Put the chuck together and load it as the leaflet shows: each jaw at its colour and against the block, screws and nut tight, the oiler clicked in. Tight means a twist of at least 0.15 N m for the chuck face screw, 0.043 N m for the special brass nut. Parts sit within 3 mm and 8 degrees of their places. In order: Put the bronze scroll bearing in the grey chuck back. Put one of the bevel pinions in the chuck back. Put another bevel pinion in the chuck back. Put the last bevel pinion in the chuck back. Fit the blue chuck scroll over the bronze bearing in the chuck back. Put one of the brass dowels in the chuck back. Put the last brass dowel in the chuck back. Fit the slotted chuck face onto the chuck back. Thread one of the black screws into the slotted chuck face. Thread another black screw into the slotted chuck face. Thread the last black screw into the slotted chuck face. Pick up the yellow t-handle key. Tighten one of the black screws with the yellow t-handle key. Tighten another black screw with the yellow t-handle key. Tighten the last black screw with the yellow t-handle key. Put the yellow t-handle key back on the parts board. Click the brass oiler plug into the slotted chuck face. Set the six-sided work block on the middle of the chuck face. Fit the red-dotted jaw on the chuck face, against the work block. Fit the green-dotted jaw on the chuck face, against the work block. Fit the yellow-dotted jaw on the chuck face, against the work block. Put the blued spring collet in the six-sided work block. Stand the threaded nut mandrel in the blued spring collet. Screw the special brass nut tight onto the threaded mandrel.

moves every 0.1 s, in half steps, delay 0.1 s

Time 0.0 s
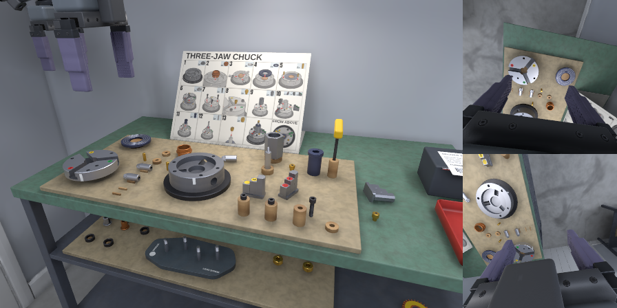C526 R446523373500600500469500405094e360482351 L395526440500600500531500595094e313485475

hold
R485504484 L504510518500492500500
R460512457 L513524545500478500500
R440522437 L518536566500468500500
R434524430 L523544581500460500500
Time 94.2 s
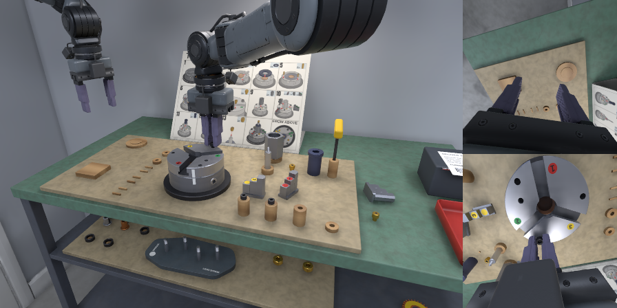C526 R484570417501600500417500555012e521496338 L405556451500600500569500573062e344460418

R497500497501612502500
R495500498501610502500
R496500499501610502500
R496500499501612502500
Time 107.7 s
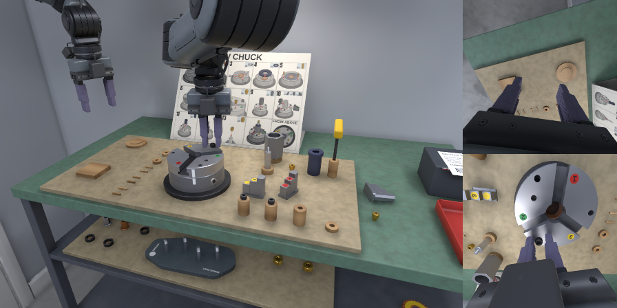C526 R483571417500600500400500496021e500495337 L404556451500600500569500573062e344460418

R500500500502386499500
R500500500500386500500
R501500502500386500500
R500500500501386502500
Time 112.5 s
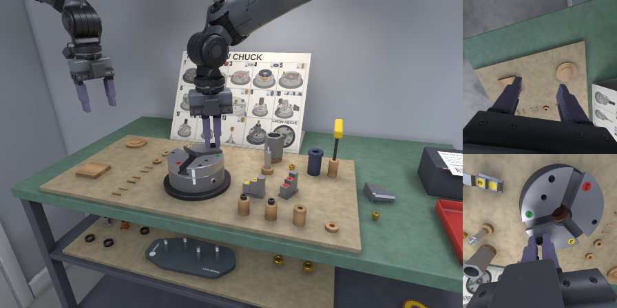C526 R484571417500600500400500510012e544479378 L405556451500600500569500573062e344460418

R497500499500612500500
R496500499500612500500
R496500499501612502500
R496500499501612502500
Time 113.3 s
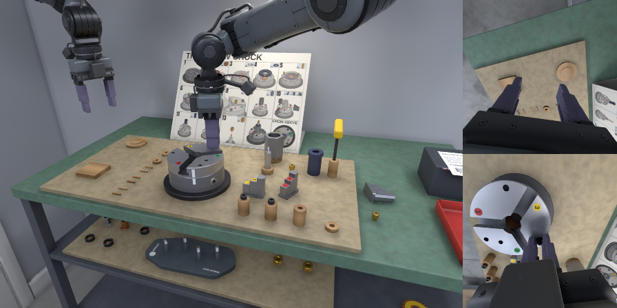C526 R484571416501600500525500597012e533492356 L405556451500600500569500573062e344460418

R495500504501612502500
R495500504501614502500
R495500504501614502500
R496500506502612499500
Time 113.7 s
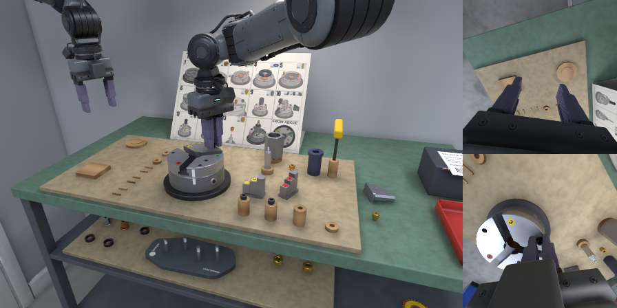C526 R484571416500600499585500553012e527495347 L405556451500600500569500573062e344460418

R496500506502612499500
R498500505503612501500
R498500505503612501500
R498500507501612502500
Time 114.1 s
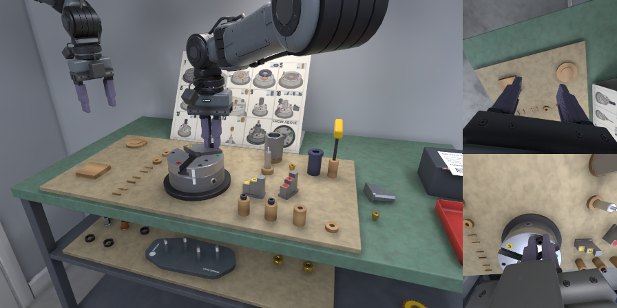C526 R484571416501600499592499460012e521496338 L404556451500600500569500573062e344460418

R500500506501612502500
R500500506502612499500
R501500504502612499500
R501500504502612499500
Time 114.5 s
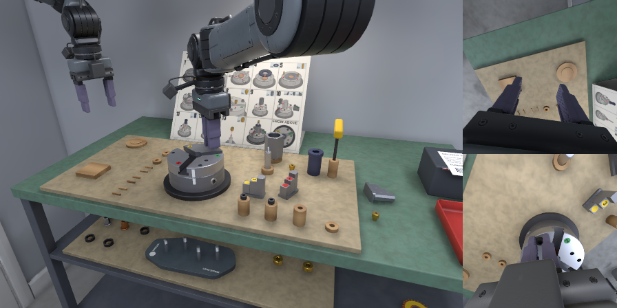C526 R483571416500600499530499404012e516496335 L404556451500600500569500573062e344460418

R501500504502612499500
R501500504502612499500
R501500502502612499500e477498502
R501502502502612499500
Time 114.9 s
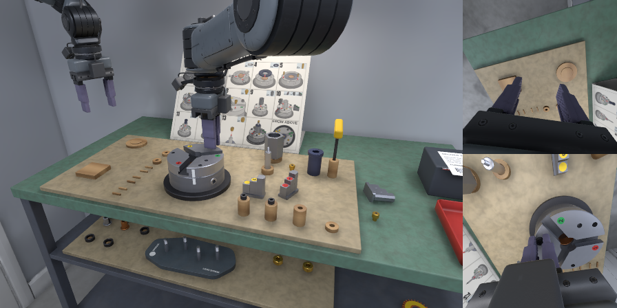C526 R483571417500600500456500410012e511496335 L404556451500600500569500573062e344460418

R501502502500612500500
R500502500500610500500e463494509
R500502500500610500500
R500500500500608500500
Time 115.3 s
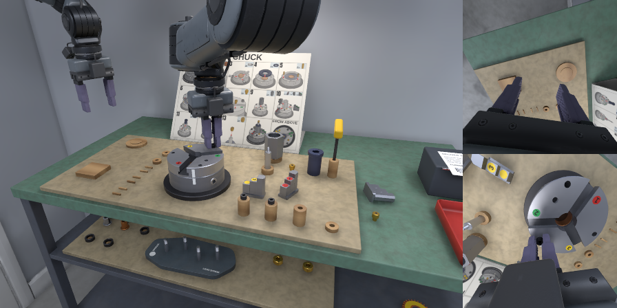C526 R484571417500600500401500486012e502495337 L405556451500600500569500573062e344460418

R499500498500590500500e470494506
R497500499500568500500e496500499
R497500499500538500500
hold
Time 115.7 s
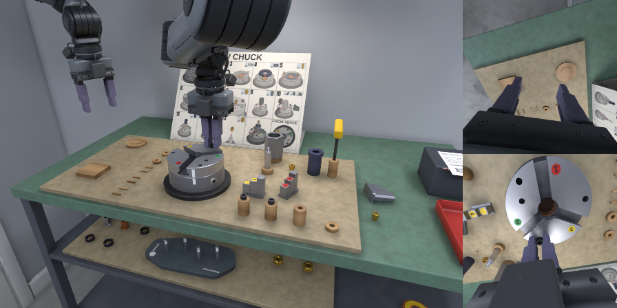C526 R484571417500600500407500538012e498494337 L405556451500600500569500573062e344460418

hold
hold
R497500499500498500510
R497500499500498500509
hold
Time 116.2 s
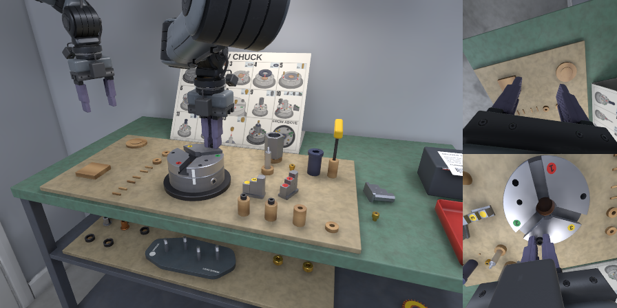C526 R484571417500600500408500538012e498494337 L405556451500600500569500573062e344460418

hold
hold
hold
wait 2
R502480499500498500500
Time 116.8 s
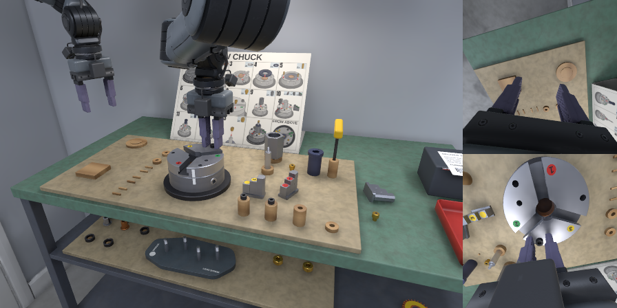C526 R484571417500600500407500537021e498494337 L405556451500600500569500573062e344460418

R504464494500492500509e525504504
R514470480500466500500e530506489
R522488465500440500500
R532500453498422501500
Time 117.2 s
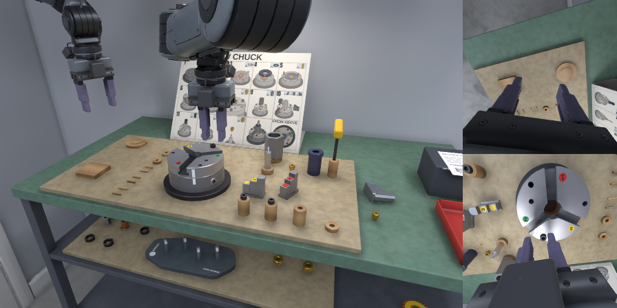C526 R486565413500600501401500513030e505496334 L404556451500600500569500573062e344460418

R537506447498412501500
R536508445500410500500
R536508445500410500500
R537508447500408500500
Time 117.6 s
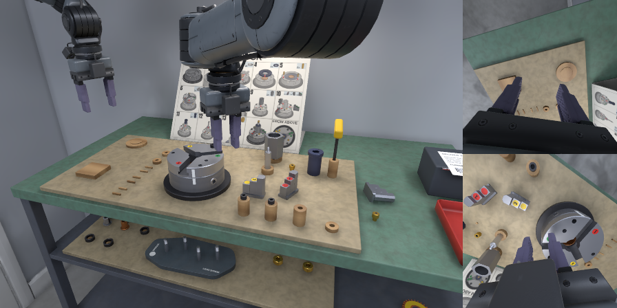C526 R493567402500600500411500455030e513495323 L405556451500600500569500573062e344460418

R537508447500408500500
R536508445501410502500
R536506445501410502500
R536508445500410500500
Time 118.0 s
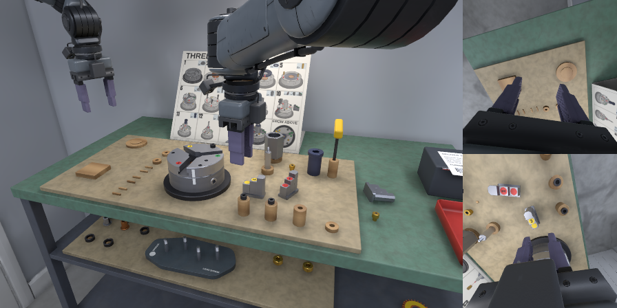C526 R502568389500600500470500405030e519490304 L405556451500600500569500573062e344460418

R537508447500408500500e525474445
R536508445500408500500e525472449
R537506447500410500500e522472454
R532506451500418500500e523476462
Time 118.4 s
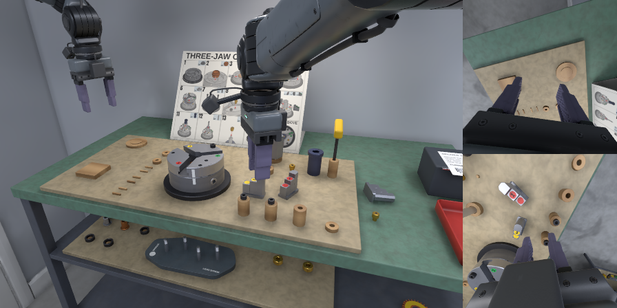C526 R510570378500600500531500405030e523486295 L405556451500600500569500573062e344460418

R528506458500432500500e526480472
R515504476500460500500e516488486
Re505496496
hold
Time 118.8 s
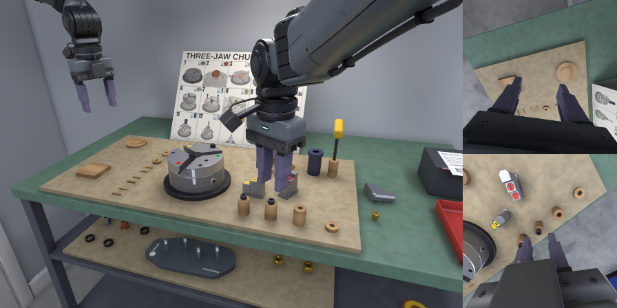C526 R514571371500600500567500426030e528481289 L405556451500600500569500573062e344460418

hold
R498516501
R497532503
R499536503e508510516
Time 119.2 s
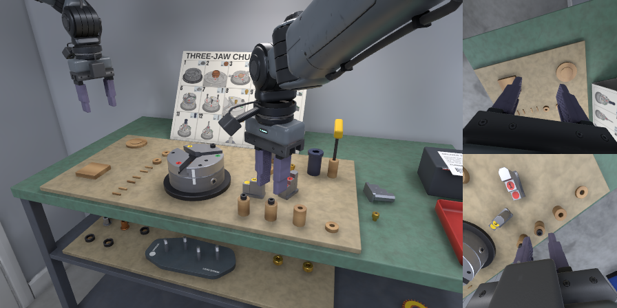C526 R514573371500600500566500425030e529482289 L405556451500600500569500573062e344460418

R500532500e507508514
R499526498e506506511
R500520500e503504508
Re499502504
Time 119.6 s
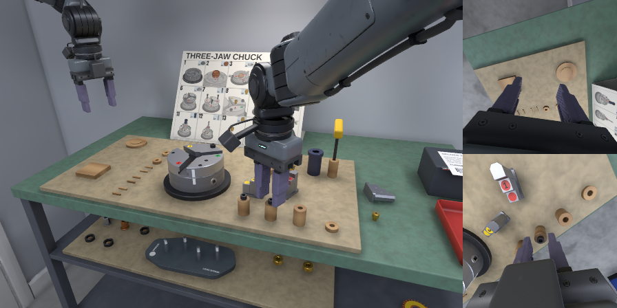C526 R514580371500600500566500425030e530484293 L405556451500600500569500573062e344460418

R500502500
hold
hold
R500500500500500500470
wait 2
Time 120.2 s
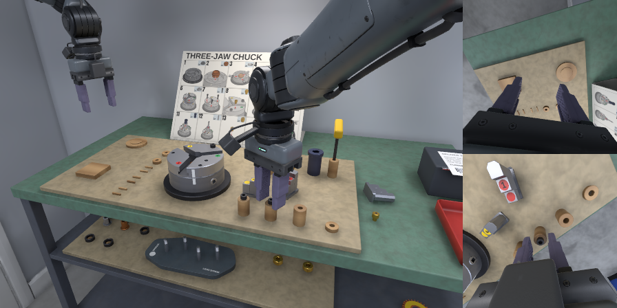C526 R514581371500600500566500425030e530484293 L405556451500600500569500573062e344460418

hold
hold
hold
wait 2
R500480500
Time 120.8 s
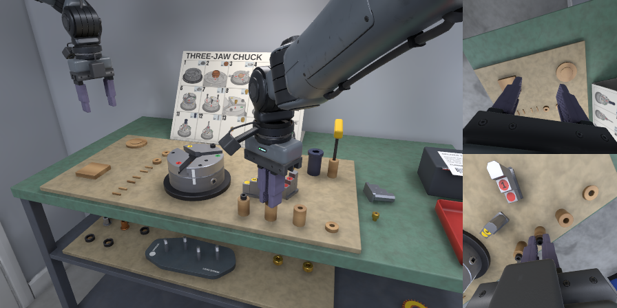C526 R514581371500600500566500425012e530484293 L405556451500600500569500573062e344460418

R500458500
R500450500
R500450500498496501500
R495454504498484501500
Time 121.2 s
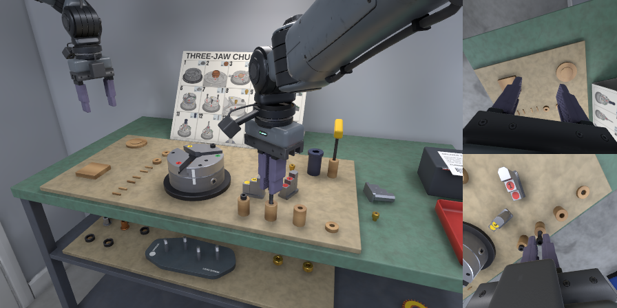C526 R514571371500600500567500426012e528482289 L405556451500600500569500573062e344460418

R489460510500466500500
R479470518500436500500
R470480523500410500500
R466482525500398500500
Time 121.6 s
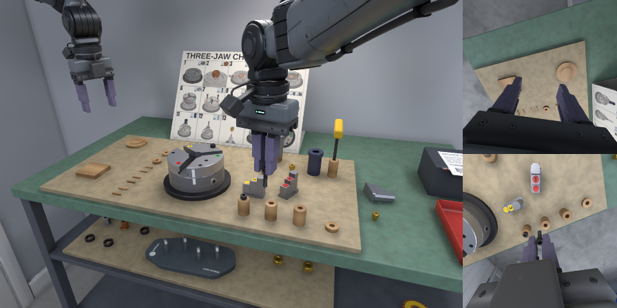C526 R509564375500600500593500464012e532483292 L405556451500600500569500573062e344460418

R464482525498394501500
R464482525498394501500
R462484526499394503500
R464486525500394500500
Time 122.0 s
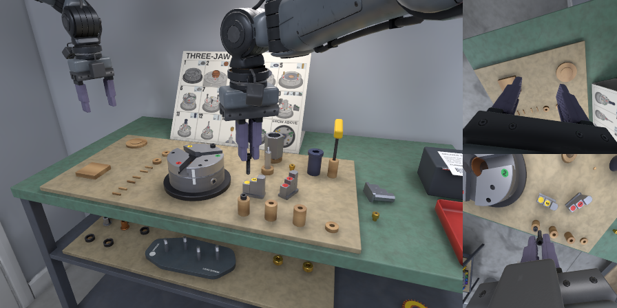C526 R501560380500600500590500544012e531488301 L405556451500600500569500573062e344460418

R462488526500394500500e468526554
R465492527500394500500
R461496528498394501500
R463500528497394499500e465514538
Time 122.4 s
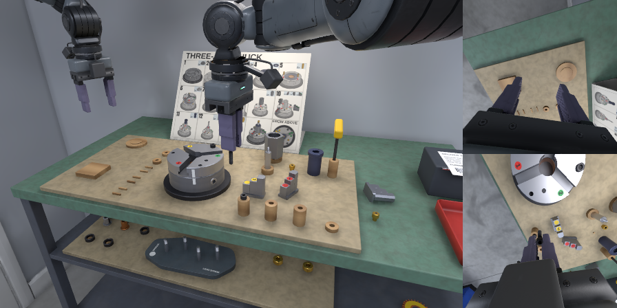C526 R494558386500600500529500596012e524493313 L405556451500600500569500573062e344460418

R461500528500394500500e482510532
R461498527500394500500e487508534
R461498528500394500500e483508538
R461500528501394502500e485508537
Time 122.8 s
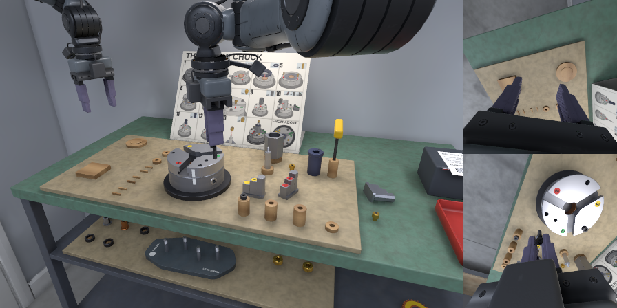C526 R485558392500600500450500587012e519495321 L405556451500600500569500573062e344459418

R463500528501394502500e487506536
R463500528500394500500e486506539
R461502528500392500500e491504541
R463504528500392500500e492504543
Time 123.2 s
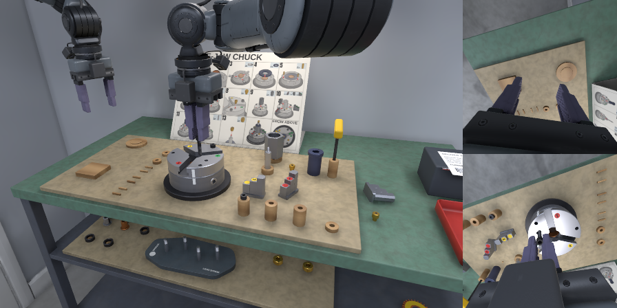C526 R476558399500600500403500523012e517496329 L405556451500600500569500573062e344460418

R462504526500394500500e493502547
R463506528501394502500e494500549
R463506528501394502500e494498551
R463506528500394500500e493496553
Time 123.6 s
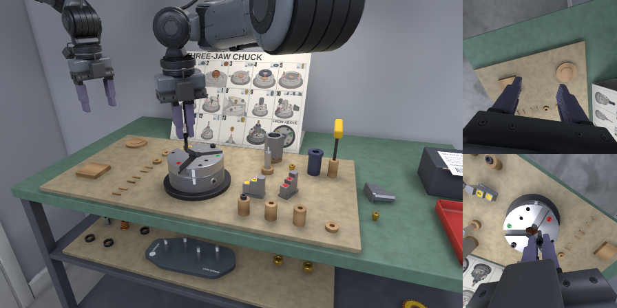C526 R468559405500600500417500444012e515496340 L405556451500600500569500573062e344460418

R462506526500396500500e494494555
R468506524501410502500e497492552
R477504519501430502500
R486502509500460500500
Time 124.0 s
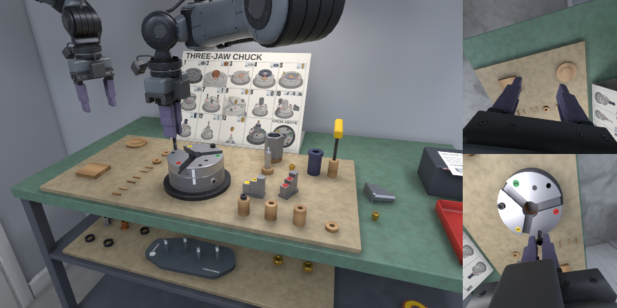C526 R462560409500600500465500406012e515495350 L405556451500600500569500573062e344460418

hold
hold
hold
R499504498
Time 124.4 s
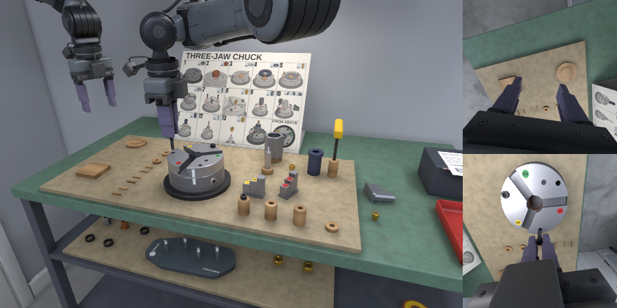C526 R461561410500600500476500403012e515494354 L405556451500600500569500573062e344460418

R499510496
R499510498
R500508500
R500506500
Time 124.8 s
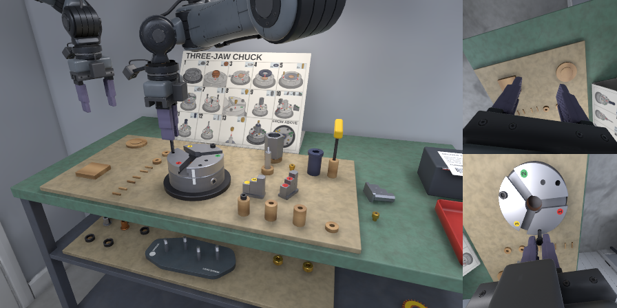C526 R460562410500600500476500403012e516494355 L405556451500600500569500573062e344460418

R500506500
hold
hold
hold
R500516500
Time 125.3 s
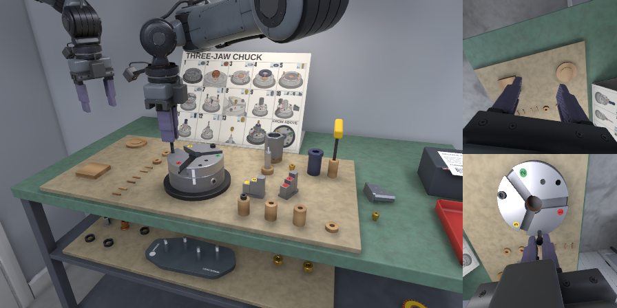C526 R460563410500600500476500403012e518494356 L405556451500600500569500573062e344460418

R500530500
R500532500e523490528
R498524501e517490526
R500514500
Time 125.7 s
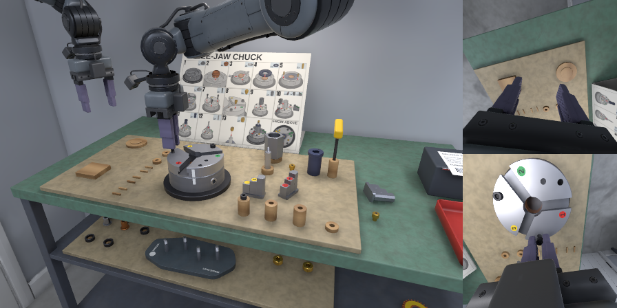C526 R460569410501600500476500403012e522492361 L405556451500600500569500573062e344460418

R500504500
hold
hold
R500502500500526500500
R500500500500556500500
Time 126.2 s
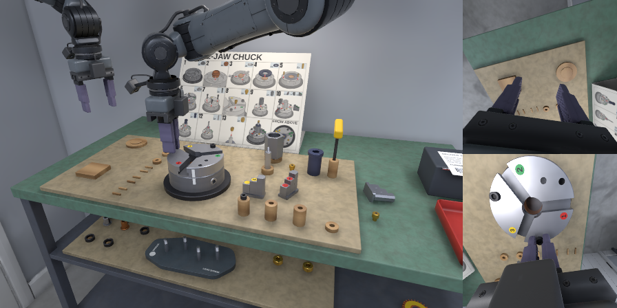C526 R460570410500600500473500404012e522492360 L405556451500600500569500573062e344460418

R500500500500582500500
R500500500500602500500
R500500500500610500500e485512446
R499502498501612502500
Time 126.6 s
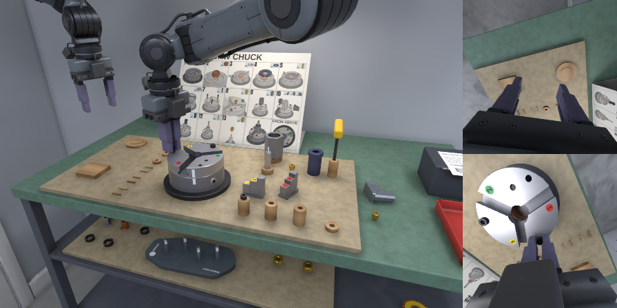C526 R460570410500600500426500432012e520494354 L405556451500600500569500573062e344460418

R499502498501612502500
R499502498498612501500
R499502496498612501500
R497502497501614502500
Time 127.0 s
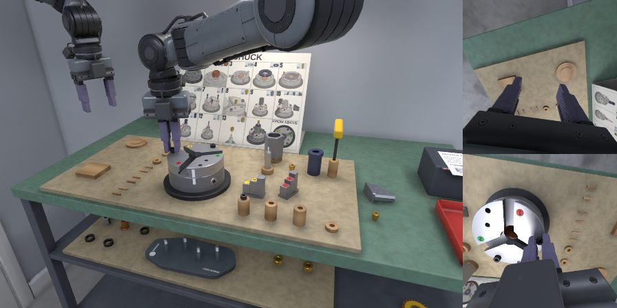C526 R461570410500600500402500521012e517496343 L405556451500600500569500573062e344460418

R497502497501614502500
R497502497499612503500
R495502498499612503500
R495502498500612500500
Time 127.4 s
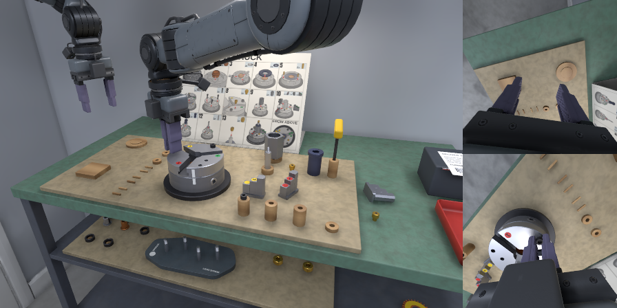C526 R461570410500600500443500582012e515496340 L405556451500600500569500573062e344460418

R496502499500612500500
R494502500501612502500e466500488
R494502500501612502500
R494502500501614502500
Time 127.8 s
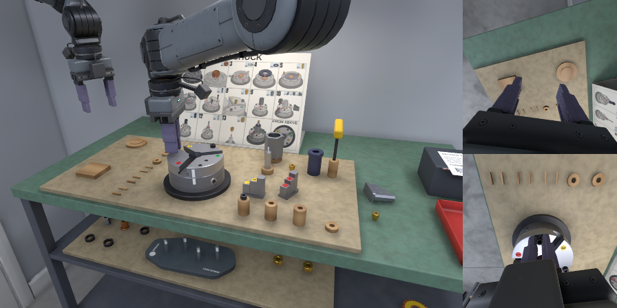C526 R461570409501600500535500594012e509496338 L405557451500600500569500573062e344460418

R494502502501614502500
R494502502501612502500
R495502504503612501500
R495502504503612501500e456490496
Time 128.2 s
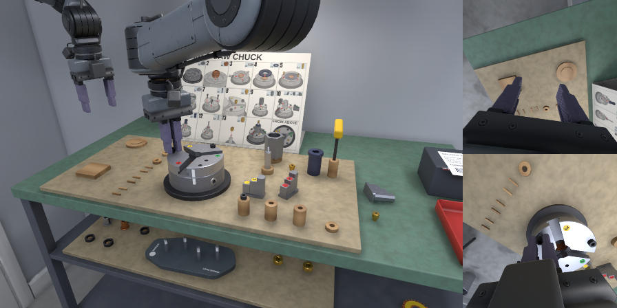C526 R461570409501600499589500545012e503495337 L405556451500600500569500573062e344460418

R497502503501612502500e473494497
R497502503501612502500e486498496
R497502503503612501500e495500498
R499502504502614499500e501500497
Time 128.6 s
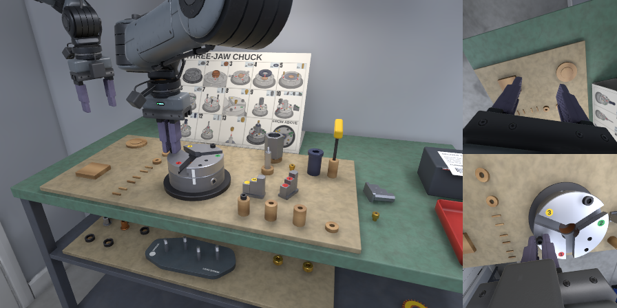C526 R461570409500600499588499453012e497494337 L405556451500600500569500573062e344460418

R499502504501614502500e497498499
R499502503501612502500e497498497
R501502502502612499500e497500499
R501502502502612499500e498500501
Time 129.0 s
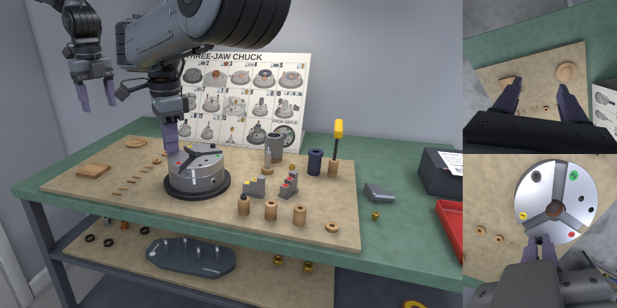C526 R460570409500600500522500403012e497494337 L405556451500600500569500573062e344460418

R501502502500612500500e502500499
R501502502500612500500e502500499
R500502500500612500500e499500498
R502502499500612500500e499500498
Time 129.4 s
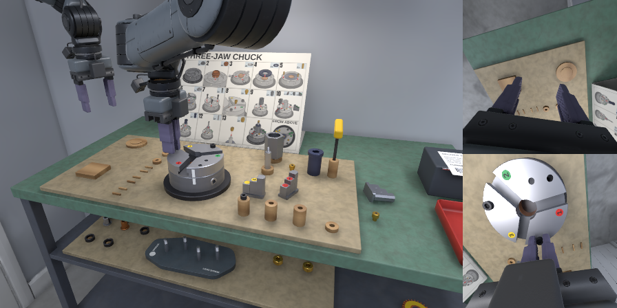C526 R460570410500600500450500414012e497494337 L405556451500600500569500573062e344460418

R502502499500612500500e497500499
R499502498500608500500e500500500
R499502498500590500500e502500499
R499502498500568500500e497498499
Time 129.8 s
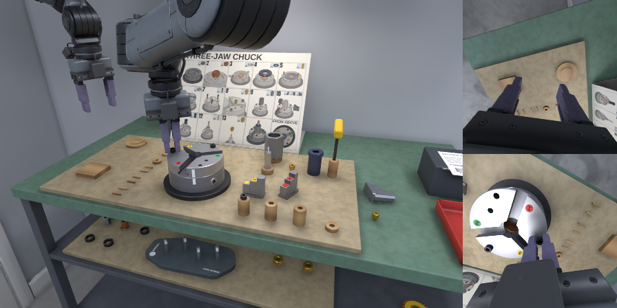C526 R461570410500600500401500489012e497494337 L405556451500600500569500573062e344460418

R499500496500538500500
hold
hold
R497502497498500501510
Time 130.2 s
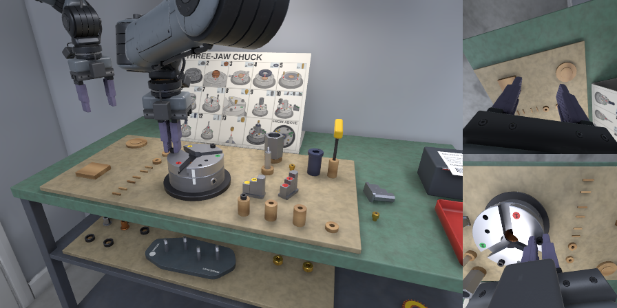C526 R461570410500600501401500513012e497494337 L405556451500600500569500573062e344460418

R497502497498500501509
hold
hold
R500498500500492500500
